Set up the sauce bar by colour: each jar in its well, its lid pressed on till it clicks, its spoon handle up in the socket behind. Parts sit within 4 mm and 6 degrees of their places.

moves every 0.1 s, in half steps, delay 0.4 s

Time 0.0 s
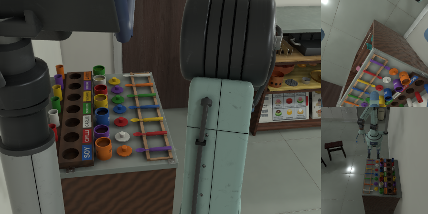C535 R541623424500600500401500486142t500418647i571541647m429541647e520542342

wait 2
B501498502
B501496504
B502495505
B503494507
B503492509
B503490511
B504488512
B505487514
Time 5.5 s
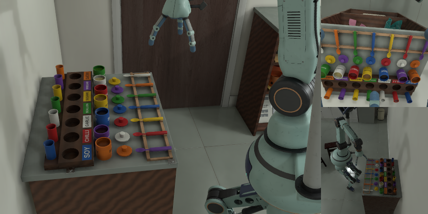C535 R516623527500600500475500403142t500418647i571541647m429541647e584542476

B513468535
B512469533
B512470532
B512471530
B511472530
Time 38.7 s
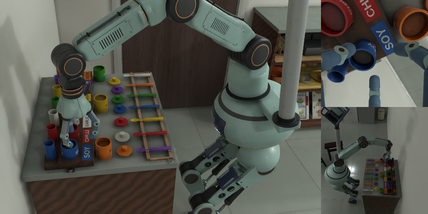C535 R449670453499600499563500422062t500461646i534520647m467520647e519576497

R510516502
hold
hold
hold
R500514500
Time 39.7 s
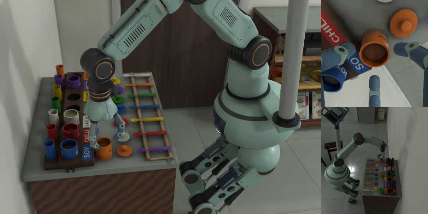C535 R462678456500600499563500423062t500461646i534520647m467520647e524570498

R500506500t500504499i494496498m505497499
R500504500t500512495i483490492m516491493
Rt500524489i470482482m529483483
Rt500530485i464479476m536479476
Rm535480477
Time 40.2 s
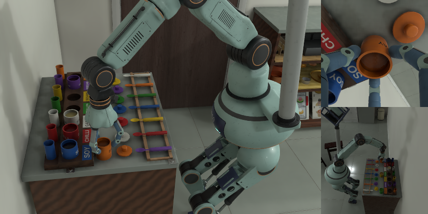C535 R462682456499600499563500423046t500469647i526516647m473515647e522572498

hold
R500498500i465480478
R500484500
R500466502
R496448512
R488440528
R479444554
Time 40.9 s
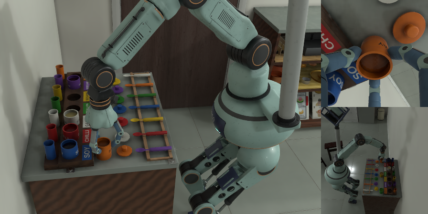C535 R462681456500600499563500423042t500471645i525515646m475515645e523571498

R471456576502500498500
R465468588
R461478592500500500500
R461484596
R463486596
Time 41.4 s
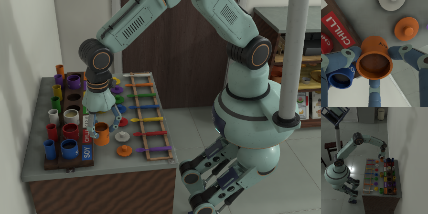C535 R458667468500600500564500423042t500471645i525515646m475515645e526565505

R463490598
R463492596
R463494598
R463494596
R461496596
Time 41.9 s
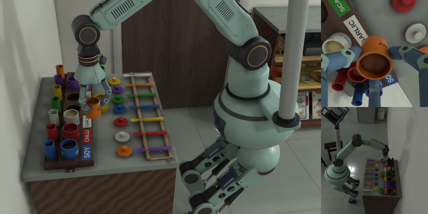C535 R448663491500600499564499423042t500471645i525515646m475515645e523564516

R461496596
R461498598
R463498596
R463500596
R463502596
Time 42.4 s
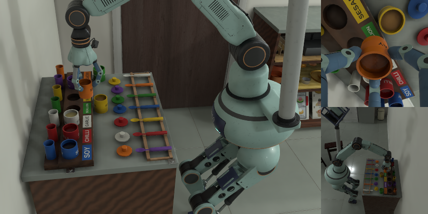C535 R438662518500600499564499423042t500471645i525515646m475515645e518567526

R461502596
R463504594
R463510594
R463516592
R471526572
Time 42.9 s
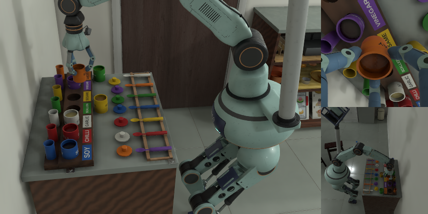C535 R428662545500600500564499423042t500471645i525515646m475515645e510576537

R480534548
R490536526
R496532510
R500518502
hold
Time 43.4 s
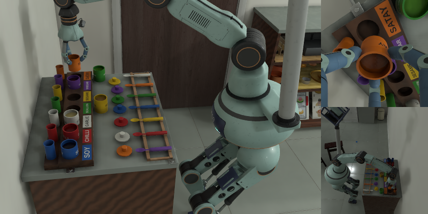C535 R419667568500600500564500423042t500471645i525515646m475515645e502592548

R502498498500502500500
hold
hold
R500510502
R500520502500500502500t500527487i466479477m535479477
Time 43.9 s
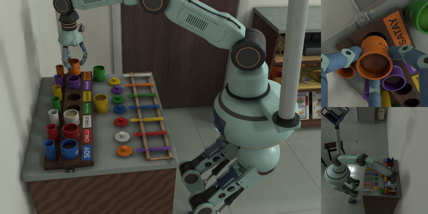C535 R418672570500600500563500422042t500471645i525515646m475515645e501594549

R500524502
R500522500
R500522500
R500520500
R500514500
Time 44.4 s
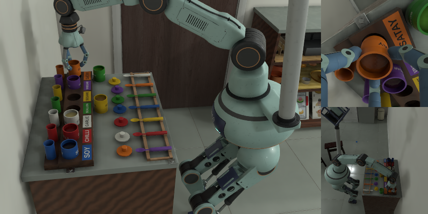C535 R418675570499600500563500422042t500471645i525515646m475515645e501594549

R500510500
hold
hold
Rt500521491i473484485m528484485
R500498500t500507498i490494497m510494497
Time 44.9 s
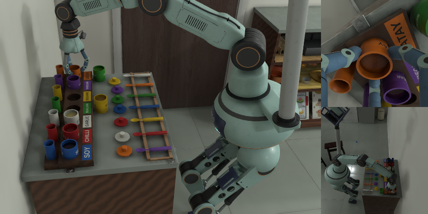C535 R418680570499600500563500422042t500471645i525515646m475515645e500596549

Rt500499500i501500500m499500500
Rt500497500i502501500m498502500
Rt500496500i504502500m496503500
Rt500493500i506504500m494504500
Ri506504500
hold
R500496500i502501500
R502482500
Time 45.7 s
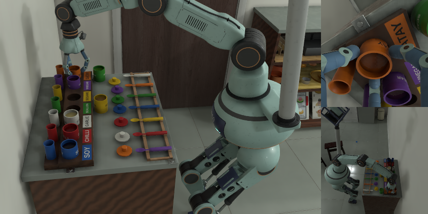C535 R418680570499600500563500422053t500465646i529517646m470517646e500596549

R512468502t500500501
R530454506500498500500
R552452511
R578466519500498500500
R590488521500496498500
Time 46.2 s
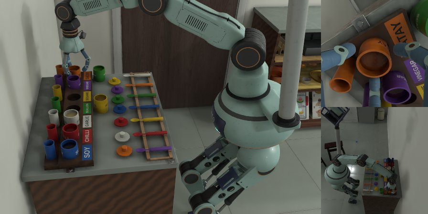C535 R418678570499600500563500422061t500461646i533519646m467520646e501593549

R580510517500496498500
R558524511
R530524508
R510516504
R502508500
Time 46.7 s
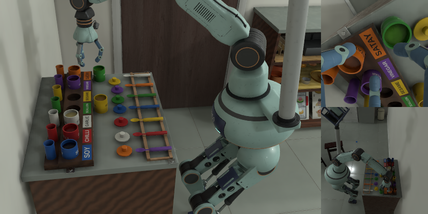C535 R437670574499600500565501424061t500461647i533519646m467520646e514573548

hold
hold
hold
R500514500
R500528500500498500500
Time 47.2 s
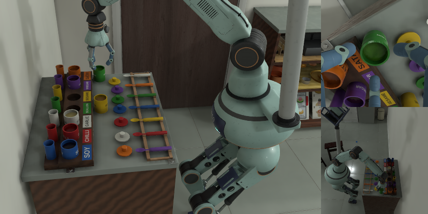C535 R443674576499600500565500424061t500461647i533519646m467520646e515572549

R500532500
R500528500t500507500i496497501m504497501
R500520500t500513500i490494501m509494501
R500512500i490494500m510494500
R500506500t500506500i495497500m505497500
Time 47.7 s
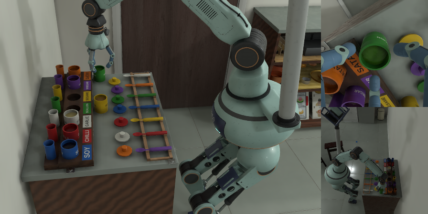C535 R443680576500600500566500425061t500462647i533519646m467520646e514574549

R500504500t500502499i497498499m502499499
Rt500513495i483490493m516491494
Rt500523489i471483484m528484485
Rt500530485i464479477m535480478
Rt500530484i463478476m536480477
R500500500t500530484i463477475m536479476
R500486500
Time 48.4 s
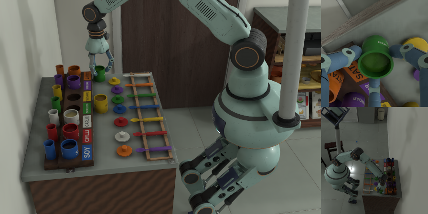C535 R442682576499600500566500425043t500472647i527516647m474515647e513575549

R500468496m536479476
R498444482
R492430466
R487432444500502500500
R481444426
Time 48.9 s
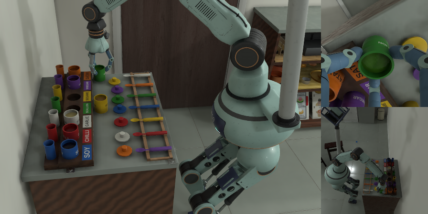C535 R442678575500600500566500425042t500473646i526516646m474515646e514574549

R479464414
R479480408500502500500
R477490404
R477498404
R479508404
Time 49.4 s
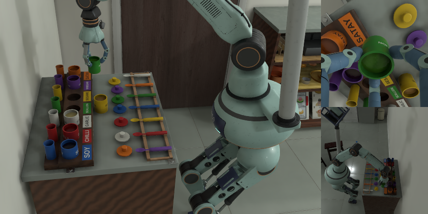C535 R438663556499600500565501424042t500473646i526516646m474515646e518568541

R477514404500502500500
R477520404
R479522408498502500500
R481526412
R481528422
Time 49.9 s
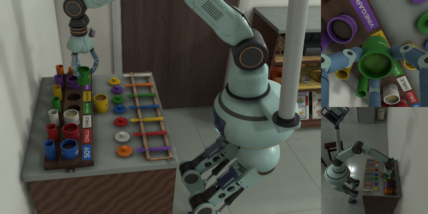C535 R432664533499600501564501423042t500473646i526516646m474515646e514571530

R487522450
R496514476i463476475m537480476
R498506494
R500502500
hold
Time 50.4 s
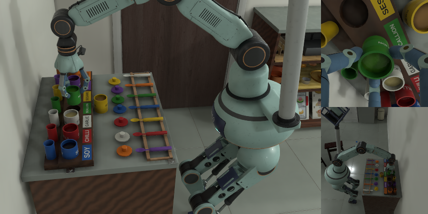C535 R427671511500600500563500423042t500473646i526516646m474515646e509579521

hold
R498508500
R498518500
R498524500
R500524500
R500522500
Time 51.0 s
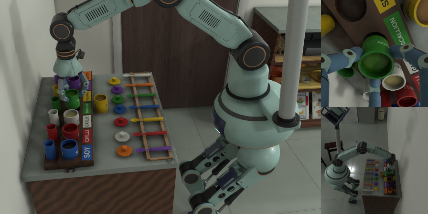C535 R427673510499600500563500423042t500473646i527515646m475515646e508579521

R500518500
R500514500
R500510500
hold
hold
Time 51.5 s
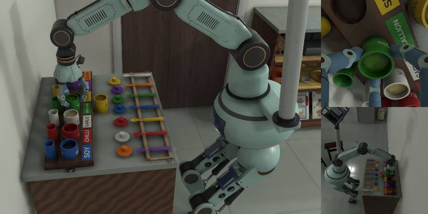C535 R427678510499600500563500423042t500473646i527515646m475515646e507582521

Rt500523490i470482484m529483484
Rt500508497i489493496m511494496
R500498500t500499500i501500500m499500500
Rt500497500i502501500m497502500
Rt500496500i504502500m496502500
Rt500491500i506504500m493504500
Rt500491500i506504500m494503500
Rt500494500i502502500m496502500
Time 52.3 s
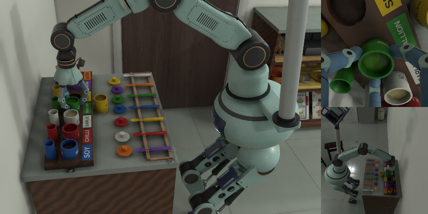C535 R427680510500600500563500423047t500471646i529516647m473516646e506582521

hold
R502490502i499499500
R504476502
R518462506
R538452514500502498500
